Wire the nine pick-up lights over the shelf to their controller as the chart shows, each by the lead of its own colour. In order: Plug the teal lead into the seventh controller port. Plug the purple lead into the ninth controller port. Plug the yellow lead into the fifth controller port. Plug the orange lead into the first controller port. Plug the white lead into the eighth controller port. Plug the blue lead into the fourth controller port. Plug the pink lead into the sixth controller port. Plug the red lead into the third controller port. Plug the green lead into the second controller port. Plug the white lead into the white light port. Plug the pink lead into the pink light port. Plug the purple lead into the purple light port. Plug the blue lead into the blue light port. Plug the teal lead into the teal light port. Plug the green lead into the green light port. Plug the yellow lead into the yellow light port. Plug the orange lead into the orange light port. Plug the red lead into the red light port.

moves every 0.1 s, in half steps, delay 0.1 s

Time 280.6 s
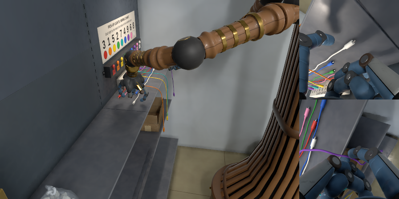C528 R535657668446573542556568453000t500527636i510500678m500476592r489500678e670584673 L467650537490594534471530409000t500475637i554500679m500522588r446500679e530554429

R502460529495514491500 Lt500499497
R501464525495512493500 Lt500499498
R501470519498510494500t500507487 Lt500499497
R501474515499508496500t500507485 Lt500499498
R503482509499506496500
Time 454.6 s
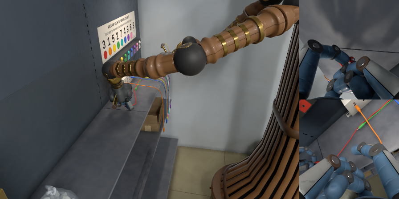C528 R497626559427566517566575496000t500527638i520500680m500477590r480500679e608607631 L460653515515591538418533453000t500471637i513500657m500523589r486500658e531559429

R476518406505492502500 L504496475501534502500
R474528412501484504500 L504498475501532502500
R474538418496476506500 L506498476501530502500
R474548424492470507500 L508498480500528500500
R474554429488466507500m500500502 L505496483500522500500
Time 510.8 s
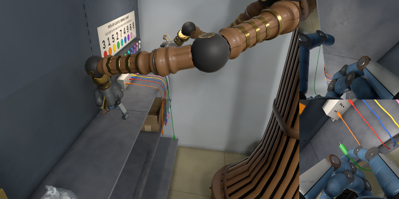C528 R505622584438578510576562483000t500527637i511500678m500476593r490499678e619604644 L453633472510592538430534437000t500470635i555500679m500524585r446500679e540546402

R452560539503506490500 Lt500496491
R447556534502504493500
R443552531501502496500
R443548525501502497500 Lt500496492
R446544520
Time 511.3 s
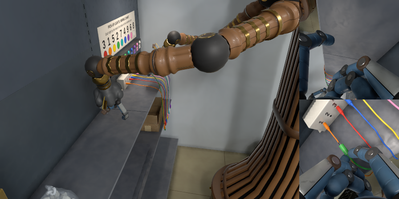C528 R491637593445582513580557481000t500527637i511500678m500476593r490499678e614602643 L453633472510592538430534437000t500470635i555500679m500524585r446500679e540546402

R449538517 Lt500496491
R452532513
R455528512
R460522508 Lt500496492
R467518508
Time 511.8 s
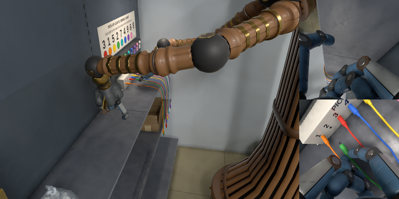C528 R477647597445583514580556480000t500527637i511500678m500476593r490499678e607599639 L453633472510592538430534437000t500470635i555500679m500524585r446500679e540546402

R472514506 Lt500496491
R477510506
R482504504500500500500
R489502504 Lt500496492
hold
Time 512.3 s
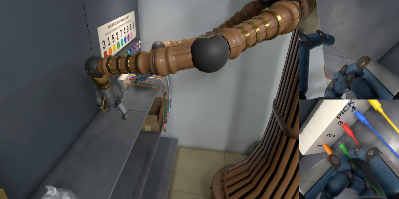C528 R469651599446583514580556480000t500527637i510500678m500476593r490499678e601597637 L453633472510592538430534437000t500470635i555500679m500524585r446500679e540546402

R501498502 Lt500496491
R503496503499500503500
hold
Lt500496492
hold
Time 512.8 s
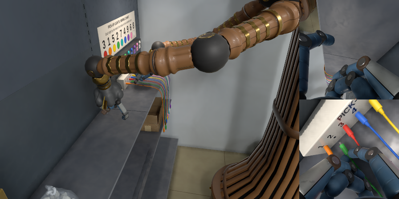C528 R469651599445582513580557480000t500527637i510500678m500476593r490499678e601597637 L453632472510592538430534437000t500470635i555500679m500524585r446500679e540546402

Lt500496491
hold
hold
R503498501 Lt500496492
hold
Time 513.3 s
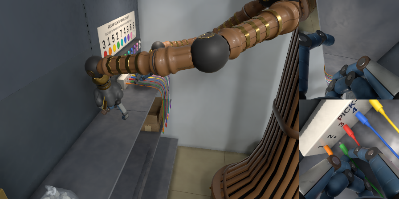C528 R469651599445582513580557480000t500527637i510500678m500476593r490499678e601597637 L453633472510592538430534437000t500470635i555500679m500524585r446500679e540546402

Lt500496491
hold
hold
Lt500496492
hold
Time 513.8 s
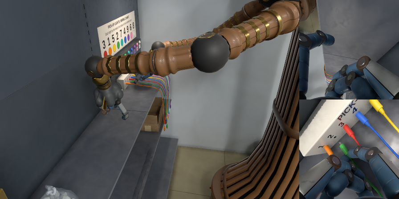C528 R469651599445582513580557480000t500527637i510500678m500476593r490499678e601597637 L453633472510592538430534437000t500470635i555500679m500524585r446500679e540546402

Lt500496491
hold
hold
Lt500496492
hold
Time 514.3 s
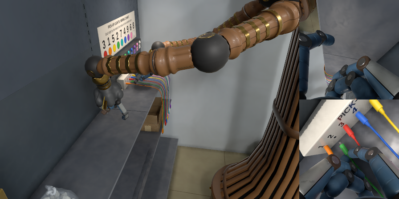C528 R469651599445582513580557480000t500527637i510500678m500475593r490499678e601597637 L453633472510592538430534437000t500470635i555500679m500524585r446500679e540546402

Lt500496491
hold
hold
Lt500496492
hold
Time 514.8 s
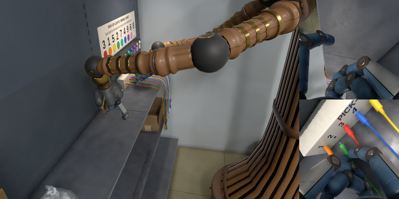C528 R469651599445582513580557480000t500527637i510500678m500476593r490499678e601597637 L453633472510592538430534437000t500470635i555500679m500524585r446500679e540546402

Lt500496491
hold
hold
Lt500496492
hold
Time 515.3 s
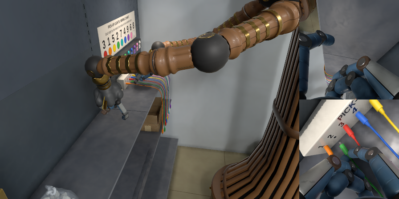C528 R469651599445582513580557480000t500527637i510500678m500476593r490499678e601597637 L453633472510592538430534437000t500470635i555500679m500524585r446500679e540546402

Lt500496491
hold
hold
Lt500496492
hold
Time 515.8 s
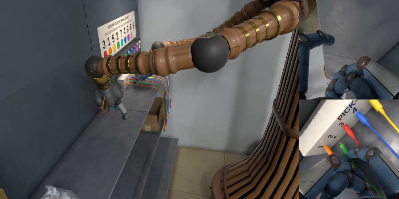C528 R469651599445582513580557480000t500527637i510500678m500476593r490499678e601597637 L453633472510592538430534437000t500470635i555500679m500524585r446500679e540546402

Lt500496491
hold
hold
Lt500496492
hold
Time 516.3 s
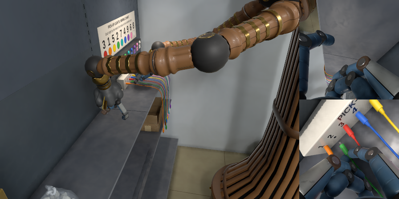C528 R469651599445582513580557480000t500527637i510500678m500475593r490499678e601597637 L453633472510592538430534437000t500469635i555500679m500524585r446500679e540546402

Lt500496491
hold
hold
Lt500497492
hold
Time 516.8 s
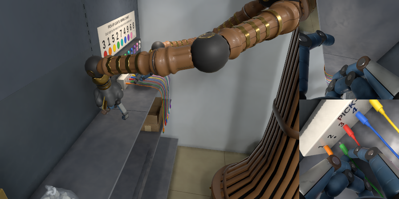C528 R469651599445582513580557480000t500527637i510500678m500476593r490499678e601597637 L453633472510592538430534437000t500470635i555500679m500524585r446500679e540546402

Lt500496491
Lm500500504
Lt500496491
Lt500496492m500500504
hold
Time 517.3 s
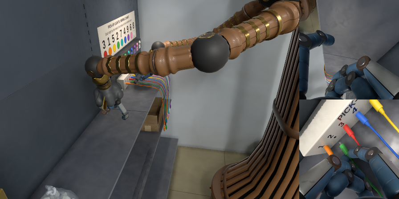C528 R469651599445582513580557480000t500527637i510500678m500476593r490499678e601597637 L453633472510592538430534437000t500470635i555500679m500525584r446500679e540546402

Lt500496491
hold
hold
Lt500496492
hold
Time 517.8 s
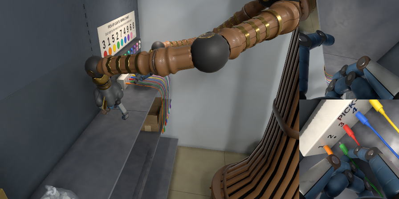C528 R469651599445582513580557480000t500527637i510500678m500476593r490499678e601597637 L453633472510592538430534437000t500470635i555500679m500525585r446500679e540546402

Lt500496491
hold
hold
Lt500496492
hold
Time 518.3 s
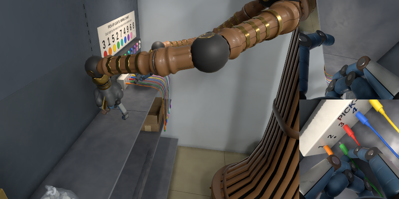C528 R469651599445582513580557480000t500527637i510500678m500476593r490499678e601597637 L453633472510592538430534437000t500470635i555500679m500525585r446500679e540546402

Lt500496491
hold
hold
Lt500496492
hold
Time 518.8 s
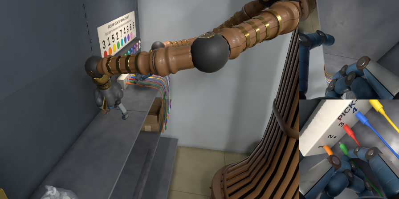C528 R469651599445582513580557480000t500527637i510500678m500476593r490499678e601597637 L453633472510592538430534437000t500470635i555500679m500525584r446500679e540546402

Lt500496491
hold
hold
Lt500497492
hold
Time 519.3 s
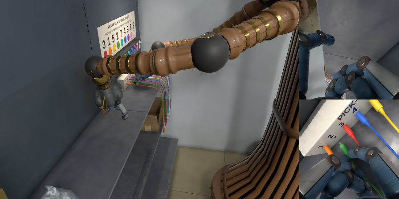C528 R469651599445582513580557480000t500527637i510500678m500476593r490499678e601597637 L453633472510592538430534437000t500470635i555500679m500525584r446500679e540546402

Lt500496491
hold
Lt500496491
Lt500496492
hold
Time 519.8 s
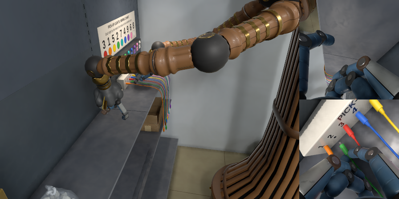C528 R469651599445582513580557480000t500527637i510500678m500476593r490499678e601597637 L453633472510592538430534437000t500470635i555500679m500525584r446500679e540546402

Lt500496491
hold
hold
Lt500496492
hold
